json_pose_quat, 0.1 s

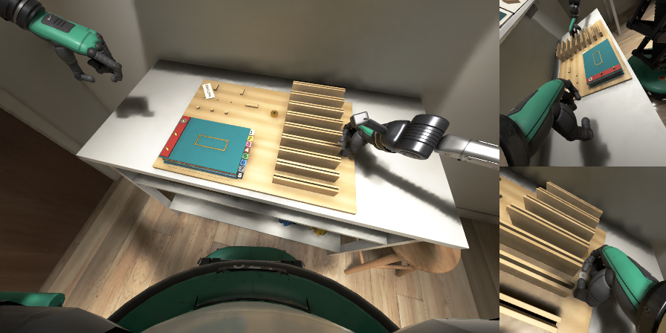R 458 -261 7, 6 24 -97, 97 -23 0, 7, tips 18 30 106, 18 60 108, 7 44 75, -10 40 66, -21 39 60. L 521 368 164, 0 0 -100, -3 100 0, 25, tips 16 -19 107, 16 -74 108, 7 -43 74, -10 -40 66, -21 -39 59. Base. Head 1 52. Camera 131 2 446, 49 1 -87, 2 -100 0
{"right": {"position": [0.458, -0.261, 0.007], "rotation": [0.076, -0.777, -0.617, -0.097], "gripper": 0.007, "thumb": [0.018, 0.030, 0.106], "index": [0.018, 0.060, 0.108], "middle": [0.007, 0.044, 0.075], "ring": [-0.010, 0.040, 0.066], "little": [-0.021, 0.039, 0.060]}, "left": {"position": [0.521, 0.368, 0.164], "rotation": [0.001, 0.017, -1.000, -0.002], "gripper": 0.025, "thumb": [0.016, -0.019, 0.107], "index": [0.016, -0.074, 0.108], "middle": [0.007, -0.043, 0.074], "ring": [-0.010, -0.040, 0.066], "little": [-0.021, -0.039, 0.059]}, "base": [0.000, 0.000, 0.000], "head": [0.024, 0.915]}

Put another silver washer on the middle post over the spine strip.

{"right": {"position": [0.459, -0.261, 0.007], "gripper": 0.002, "thumb": [0.018, 0.034, 0.106], "index": [0.018, 0.055, 0.108], "middle": [0.007, 0.044, 0.074], "ring": [-0.011, 0.040, 0.066], "little": [-0.021, 0.039, 0.059]}, "left": {"position": [0.522, 0.367, 0.164], "thumb": [0.017, -0.018, 0.108], "index": [0.017, -0.074, 0.107], "little": [-0.021, -0.040, 0.059]}, "head": [0.025, 0.914]}
